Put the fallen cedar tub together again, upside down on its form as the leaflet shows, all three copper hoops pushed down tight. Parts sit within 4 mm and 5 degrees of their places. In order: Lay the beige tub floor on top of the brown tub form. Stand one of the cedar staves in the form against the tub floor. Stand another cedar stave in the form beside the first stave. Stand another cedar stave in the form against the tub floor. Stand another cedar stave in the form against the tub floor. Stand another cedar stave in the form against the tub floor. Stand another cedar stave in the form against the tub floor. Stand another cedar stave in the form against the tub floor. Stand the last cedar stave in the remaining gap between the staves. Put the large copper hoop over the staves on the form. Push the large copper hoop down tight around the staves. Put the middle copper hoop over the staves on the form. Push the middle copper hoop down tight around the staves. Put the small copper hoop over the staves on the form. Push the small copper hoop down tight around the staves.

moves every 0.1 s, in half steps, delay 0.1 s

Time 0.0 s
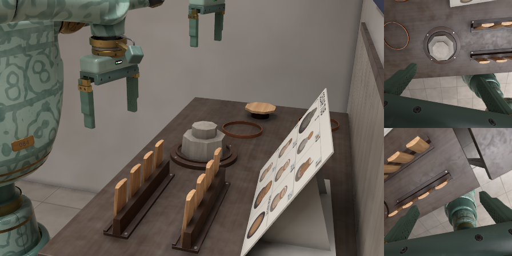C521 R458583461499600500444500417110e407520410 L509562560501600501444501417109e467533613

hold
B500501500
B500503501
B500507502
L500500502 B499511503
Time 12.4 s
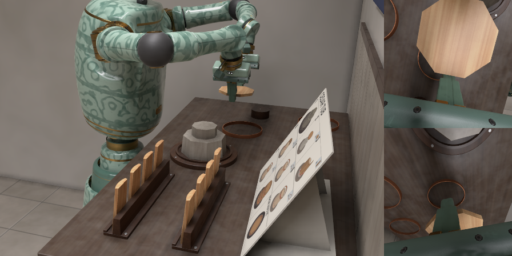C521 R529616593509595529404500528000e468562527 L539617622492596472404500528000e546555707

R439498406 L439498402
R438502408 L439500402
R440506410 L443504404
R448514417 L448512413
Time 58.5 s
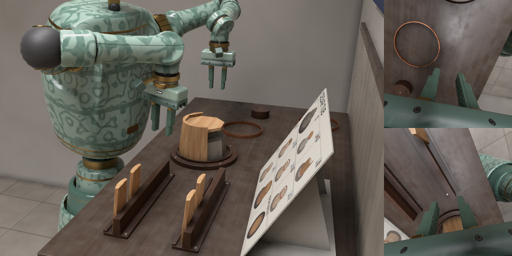C521 R478614519492599506415490552034e418552483 L523614629500600500404500528030e533553700

R460510392498476502500
R461516398498476502500
R468516415498480502500
R478510440498486500500
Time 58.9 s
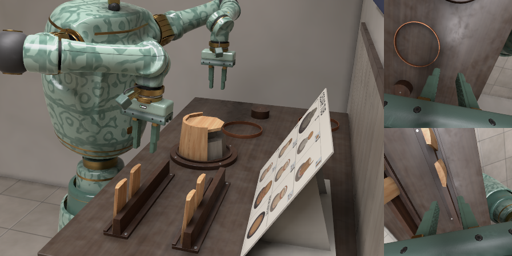C521 R469616493490599504406489533034e402555481 L523614629500600500404500528030e533552700

R487506467498492500500
hold
hold
hold
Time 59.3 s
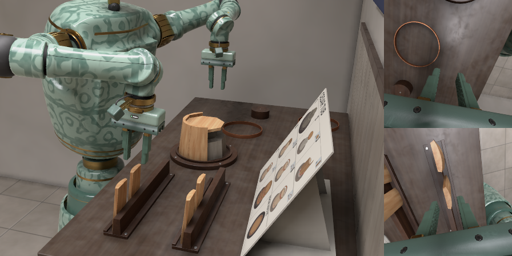C521 R467618487490599503405490528034e400556481 L523614629500600500404500528030e533552700

R500498500
R500500500
R498512502
R496524502
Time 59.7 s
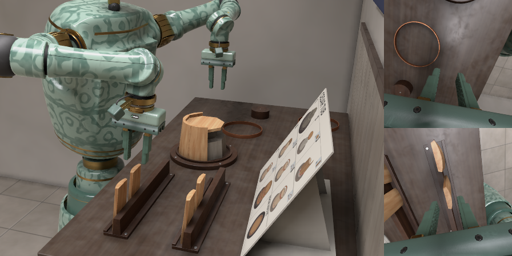C521 R467619487490599503405490529034e400556481 L523614629500600500404500528030e533552700

R496526502500498500500
R496522502
R498516502
R500506502500500500475
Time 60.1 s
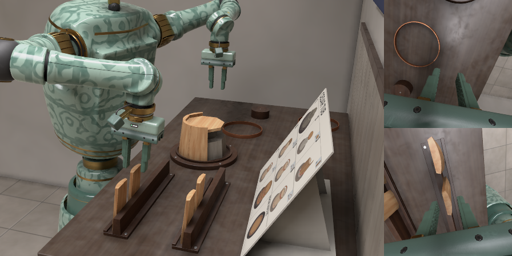C521 R466624488490599503405489528034e400558481 L523614629500600500404500528030e533552700

R500500500
hold
hold
R500494502
R500468502500502500497
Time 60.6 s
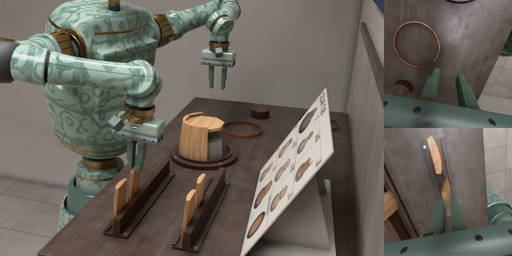C521 R466624488490599503405489528011e400558481 L523614629500600500404500528030e533552700

R503440510500504500506
R516426540500518500500
R531426571500532500500e537458510
R542432586502540500500e549460511
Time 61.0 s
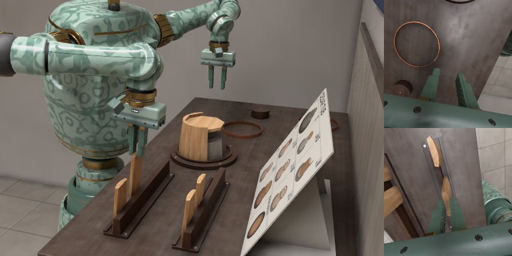C521 R469611493490599504408490537011e404551482 L522614629500600500404500528030e533553700

R544438592502542500500
R543442596502542500500
R545442601500544500500
R547452601502546500500
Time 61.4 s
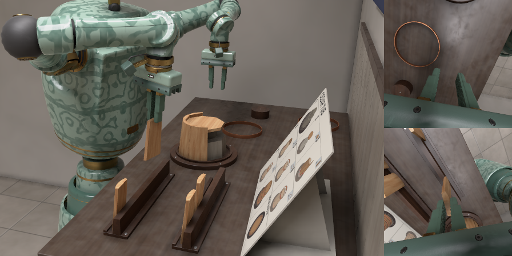C521 R478597514492599507424489564011e417544486 L523614629500600500404500528030e533553700

R548462605502546500500
R550476607502546498500
R552488611500544498500
R552496611502544498500
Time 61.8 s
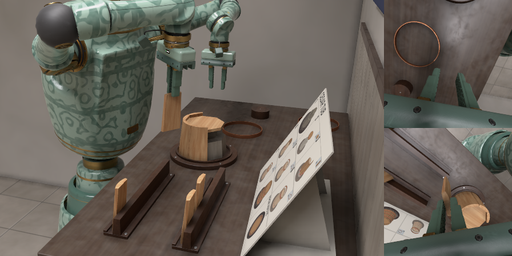C521 R489590537494599509451489586011e435541493 L523614629500600500404500528030e533553700

R554498612502544498500
R552500611502544498500
R552500611502544500500
R554500612502546500500
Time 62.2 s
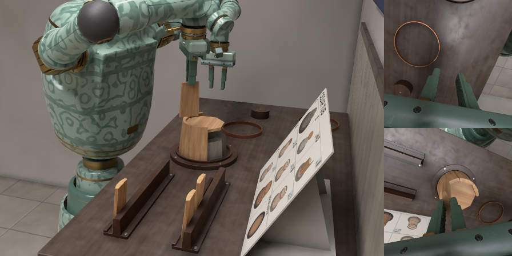C521 R501590561497599510481490598011e454540506 L523614629500600500404500528030e533552700

R554502612500544498500
R552512607500544498500
R547524597502542498500
R534552563502534498500
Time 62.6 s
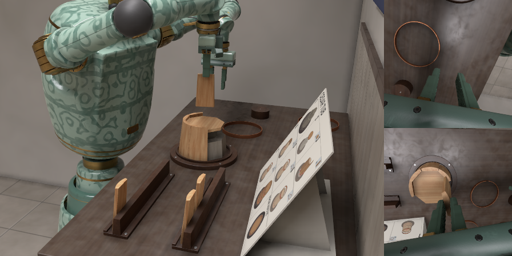C521 R512591585500599510515490598011e468542524 L523614629500600500404500528030e533552700

R518578526500522498500
R503590494502510498500
R494588477
R492574475
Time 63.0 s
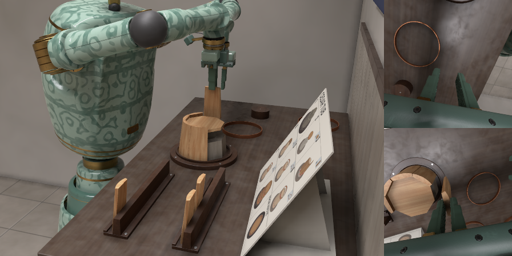C521 R515606590502599510528489595011e472550525 L523614629500600500404500528030e533553700

R494558479
R495532489
hold
R498500500
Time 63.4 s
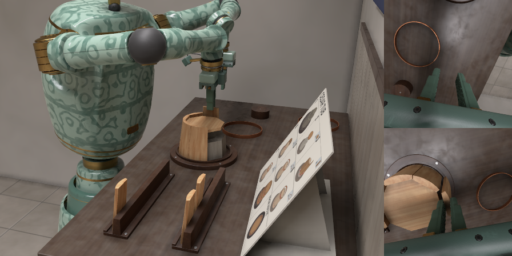C521 R514619585502599511528489595011e471557520 L523614629500600500404500528030e533553700

hold
R500500498498500500500
R499504492496502500500
R497508488494502501500
R497514490
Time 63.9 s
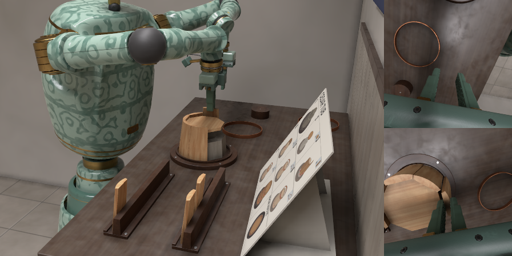C521 R514619585502600510529490595011e471557520 L523614629500600500404500528030e533553700

R498516496500500500500
R498512498502500498500
R500506498502500498510
R500502500502500500505
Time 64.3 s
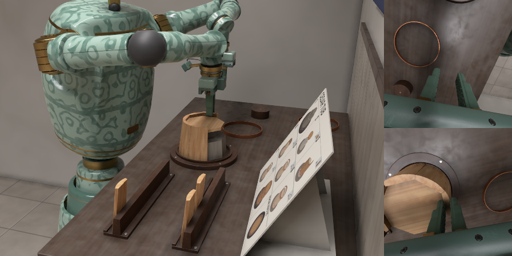C521 R514622583502600509529491595016e471559519 L523614629500600500404500528030e533553700

R498498498500500500513
R496484478500492500500
R495472451500480500500
R492470419500466500500
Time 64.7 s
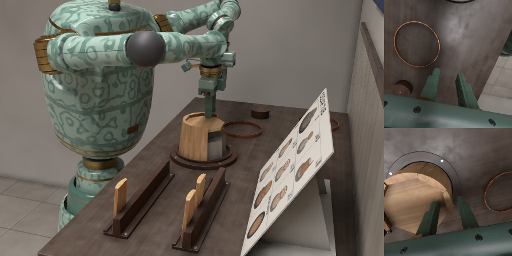C521 R513620580502600509525491596034e468557515 L523614629500600500404500528030e533553700

R490476393500454500500
R489480380500448500500
R487480378500448500500
R489480378498448502500
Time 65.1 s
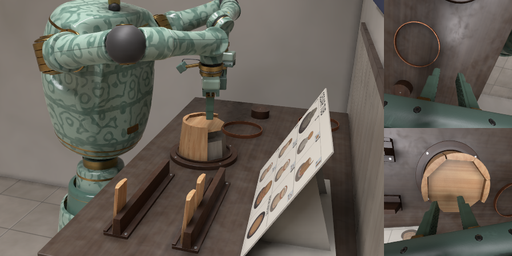C521 R512616559499599510495490599034e459553505 L523614629500600500404500528030e533553700

R489482378498448502500
R489488378500448500500
R490494376500448500500
R490500376498448502500
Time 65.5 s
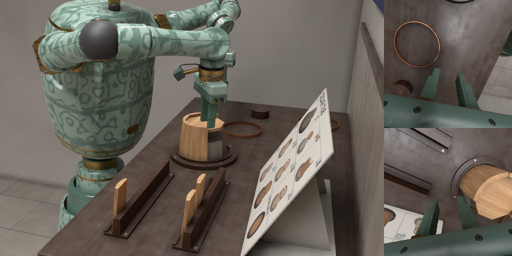C521 R509612529495599509452489587034e444550494 L523614629500600500404500528030e533553700

R490502374498446502500
R490502376498446500500
R490504374498446500500
R490510376498448502500
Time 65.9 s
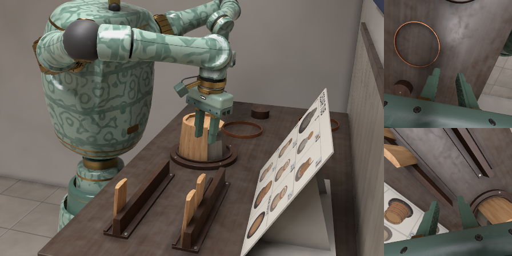C521 R507613501492599507422489561034e439550491 L523614629500600500404500528030e533553700

R491516385498450502500
R493516409500460500500
R494512437500472500500
R497506468498484500500
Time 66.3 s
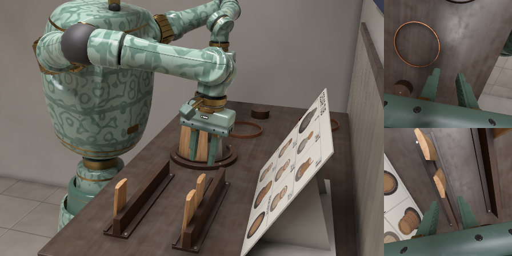C521 R505616479490599505406489533034e440552491 L523614629500600500404500528030e533553700

hold
hold
hold
hold
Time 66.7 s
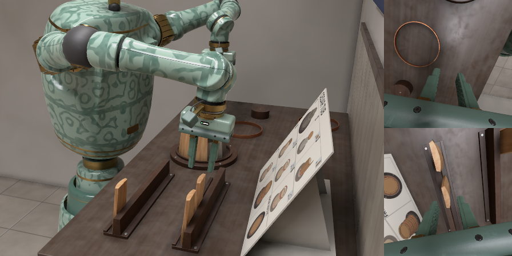C521 R505617476490599503405489528034e440552491 L523614629500600500404500528030e533553700

hold
R500514500
R500530500
R498534500
R498526500
